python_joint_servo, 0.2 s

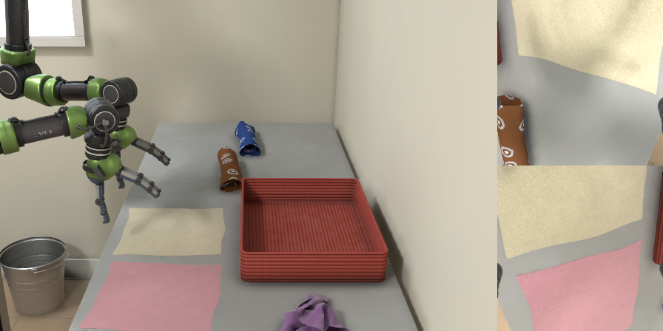R joints -23 -16 112 4 -105 24, 388 -109 928, 50 0 -87, 87 0 50, 126, tips 0 -75 146, 12 74 147, -12 74 147. L joints -24 -15 112 4 -106 25, 387 106 927, 50 0 -87, -87 0 -50, 126, tips 0 75 146, 12 -74 147, -12 -74 147. Torso joints 786. Base. Camera 677 -1504 1587, 0 93 -37, 100 0 0
right.servo_j([-0.406, -0.276, 1.957, 0.074, -1.837, 0.419])
right.gripper.move(0.126)
right.move_thumb(0.000, -0.075, 0.146)
right.move_index(0.012, 0.074, 0.147)
right.move_middle(-0.012, 0.074, 0.147)
left.servo_j([-0.423, -0.269, 1.952, 0.076, -1.845, 0.440])
left.gripper.move(0.126)
left.move_thumb(0.000, 0.075, 0.146)
left.move_index(0.012, -0.074, 0.147)
left.move_middle(-0.012, -0.074, 0.147)
torso.move(0.786)
base.move(0.000, 0.000, 0.000)

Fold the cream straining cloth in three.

right.servo_j([-0.391, -0.247, 1.897, 0.092, -1.857, 0.407])
left.servo_j([-0.406, -0.241, 1.891, 0.097, -1.863, 0.427])
left.move_index(0.012, -0.073, 0.147)
left.move_middle(-0.012, -0.073, 0.147)
